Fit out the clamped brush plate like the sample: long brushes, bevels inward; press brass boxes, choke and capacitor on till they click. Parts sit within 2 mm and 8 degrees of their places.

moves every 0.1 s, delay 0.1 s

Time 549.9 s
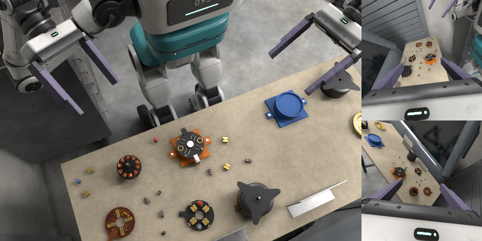C568 R457658330558556441457460419128e393691365 L570660348428550452455519587128e637681429

hold
R500497500 L500497500
R500490500e500490500 L500490500e500491500
R500482500e501483500 L500483500e500482501
R500478500e500478500 L500478500e500478501
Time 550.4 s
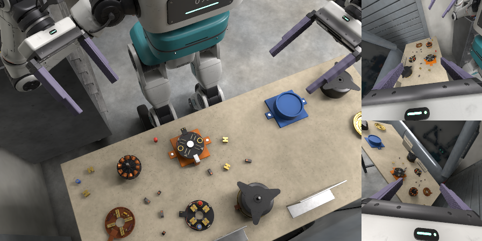C568 R457655330558556441457460419128e392689365 L570657348428550452455519587128e637680428

R500479500e499478500 L500478500e500478499
R500482500e500482500 L500481500e500481500
R500488500e502489500 L500489500e500487502
hold
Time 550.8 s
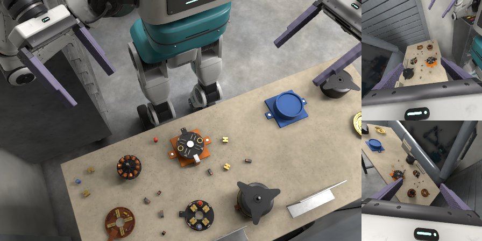C568 R456646330558556441457460419128e392679365 L570648348428550452455519587128e637670428

hold
hold
hold
hold
R508493481504501499460e487482508 L494499498502492501460
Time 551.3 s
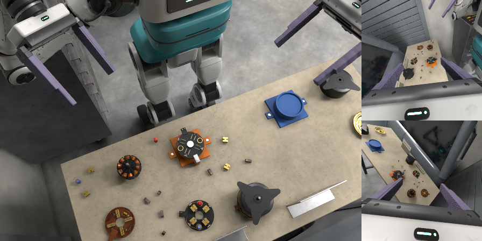C568 R457646330558556441457460419128e393679365 L570648348428550452455519587128e637669429

R516487461507501497460e481466508 L489500495505485501460
R520489455508502497460e484460502 L494505494505483501460
R522493454509502496460e491459495 L502512494505482501460
R526500456509502496460e493460496 L510519495506482501460
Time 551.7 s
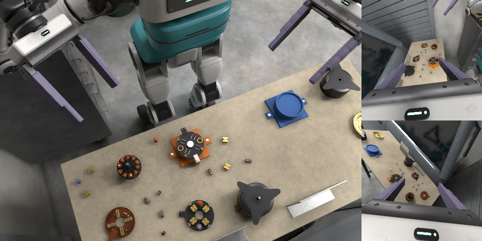C568 R462642317559560445454469417103e387666367 L568649346437552442440514579105e638667430

R528509460509503495472 L515524494506483501473
R529520466510503495500 L520528494505483501500
R530530474509503496500 L524533495505482501500
R530538484508503496500 L528536495506482501500
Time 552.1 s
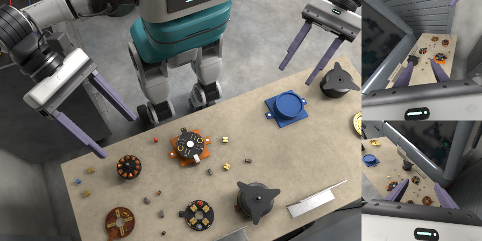C568 R474646300560565453450485415088e385648366 L574659344454557432420507560060e639667438

R528543492507502496500 L532538495506483501500
R525546499506501497500 L535540496505483501500
R521544504505501497500 L533539497505484501500
R513527504503501498500 L520524498503490500500
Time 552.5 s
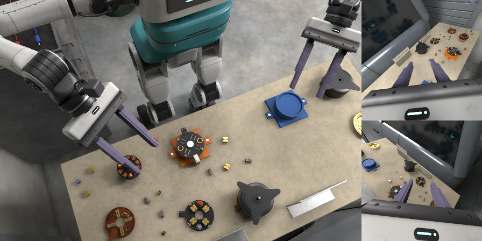C568 R486664295562567459447497415060e386640364 L588676341472562427407501537060e640668450

L507508499
R500501501
hold
hold
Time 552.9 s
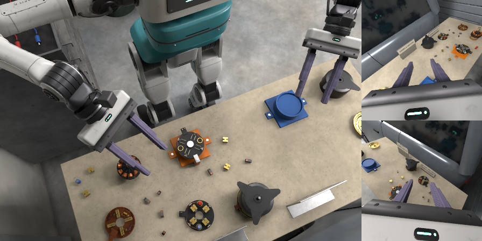C568 R490671296563567460446500416060e386640364 L593682341478564426404500528060e640668453

hold
B500500497
B500500487
B500500472
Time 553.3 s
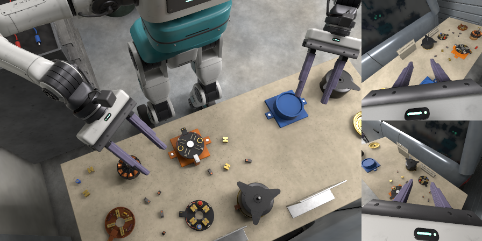C568 R489671297562567460446500416060e385641364 L592682340478564427404500529060e640668452

R499500500 B500500458
L499500499 B500500447
R499500500 B500500438
R499500500 L499500500 B500500432
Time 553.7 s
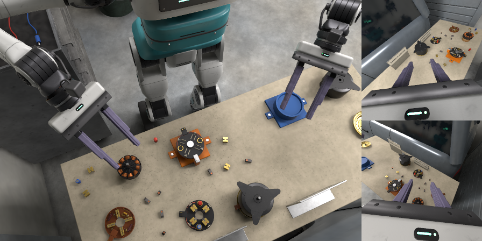C568 R469671300556567452435500424060e378641379 L578682329467564430409500542060e641668436

B500500429
B500500430
B500500433
B500500439
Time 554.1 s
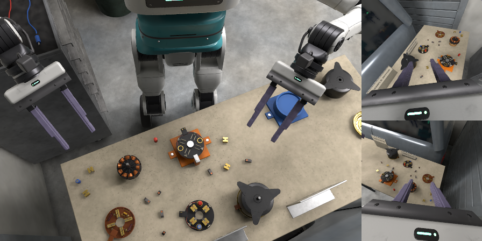C568 R441671311545567440420500440060e369641408 L553682316453564439421500561060e637668406

B500500448
B500500459
L501500500 B500500473
R501500499 B500500487
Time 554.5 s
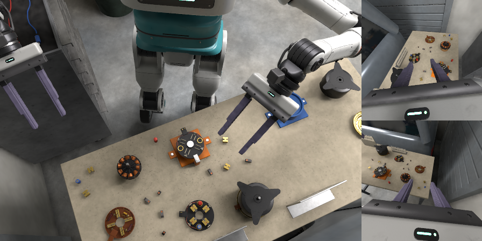C568 R423671322535567434412500453060e366641431 L535682310445564447431500572060e631668385

R502500499 L502500500
hold
hold
hold
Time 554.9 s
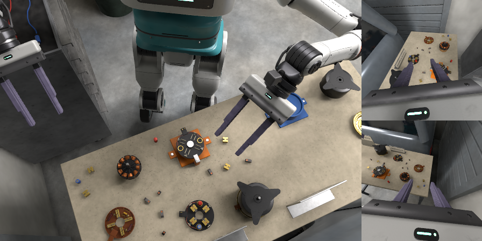C568 R422671323534567434411500454060e366640433 L534682310444564447431500573060e630668382

L494503494505496495466
L488507488510493491500
L484509484512491489500
L484511485512490489500
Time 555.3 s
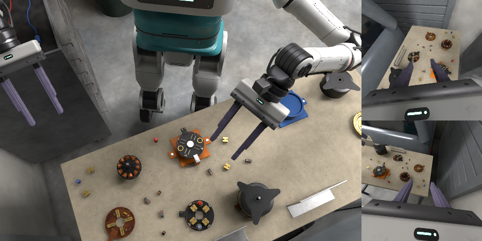C568 R422671323534567434411500454060e366640433 L530684306454574451427499568054e623671372

L483512485511489490500
L483514483511489491500
L481515482511488492500
L479516481511486493500
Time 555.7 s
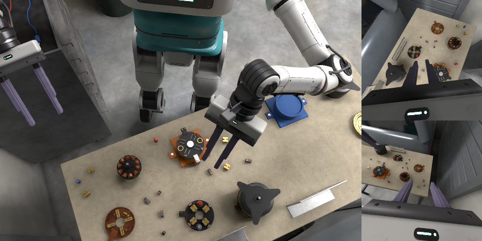C568 R422671323534567434411500454060e366640433 L523690299473587459416500555026e603670353

L477518478509485495500
L476521476507484497500
L474523475504483499500
L473524475500482500500
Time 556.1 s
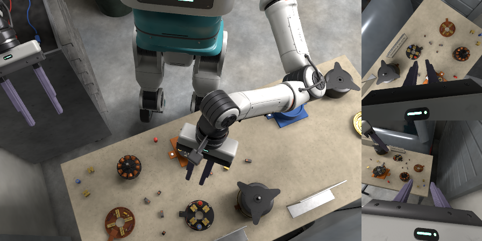C568 R422671323534567434411500454060e366640433 L512699289489594468406500533026e583667343

L473523475495483501500
L475522476492484502500
L477522478489485502500
L478521480487486501500
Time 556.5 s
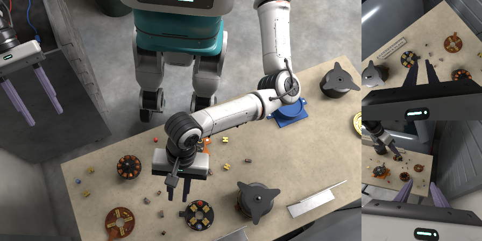C568 R422671323534567434411500454060e366640433 L501709278498591460400501508026e567668341

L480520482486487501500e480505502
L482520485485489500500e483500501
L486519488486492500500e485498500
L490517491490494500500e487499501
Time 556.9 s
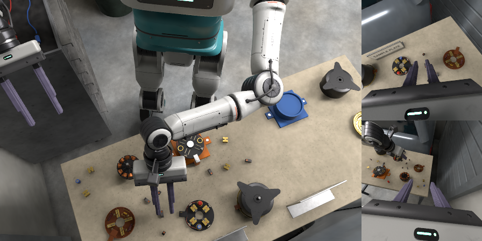C568 R422671323534567434411500454060e366640433 L493718271507581442401501489026e557670342

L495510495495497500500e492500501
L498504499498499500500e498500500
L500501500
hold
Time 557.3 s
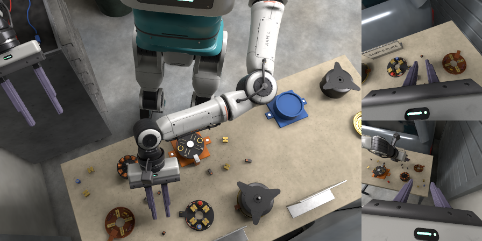C568 R422671323534567434411500454060e366640433 L491721269511576436401501484026e553670342

hold
L512496510501497501500e513492496
L525492520503494501500e525491495
L536492528504491501500e531495497
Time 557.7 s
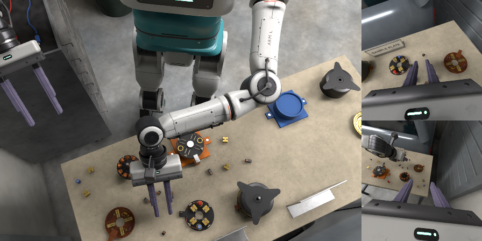C568 R422671323534567434411500454060e366640433 L494720272512577437402500481026e555668342

L541494533505489501500e535492498
L544496535505488501500e536491499
L545498535505487501500e536489501
L545501535505487501500e535490503
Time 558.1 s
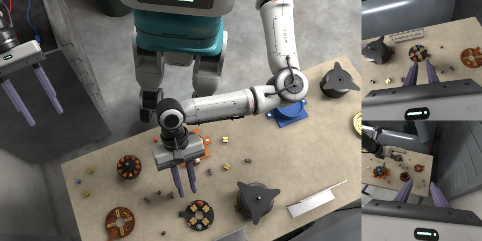C568 R422671323535567434411500454060e366641433 L512718286519581445406499466026e570665341

L542504533505488501500e532489504
L531509525504491501500e525495505
L520511516503494500500e514500504
L510508509502497500500e507504503
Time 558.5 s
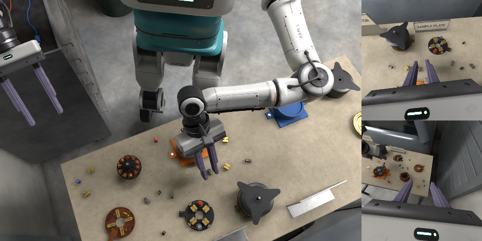C568 R422671323534567434411500454060e366640433 L528720299525584452412499452026e584661342

Le502502501
L500500500
hold
L500502500
